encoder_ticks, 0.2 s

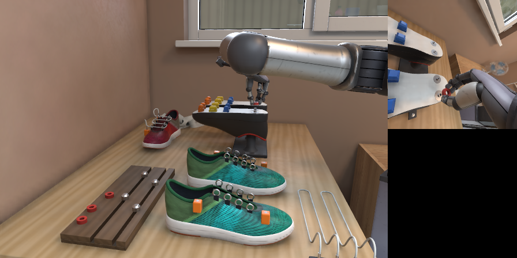R joints 98 26 -98 114 51 -69 56, -1 -508 189, 0 0 -100, -98 20 0, 14, tips 13 25 104, 20 52 105, 5 51 106, -8 36 47. Torso joints 744. Base. Camera 855 111 382, -66 -70 -27, -73 68 0
3167,2346,928,3347,2632,1266,2686,14,13,25,104,20,52,105,5,51,106,-8,36,47,744,0,0,2048

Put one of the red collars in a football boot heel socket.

3166,2346,931,3349,2634,1269,2687,0,14,37,101,19,46,104,5,46,103,-8,36,47,744,0,0,2048
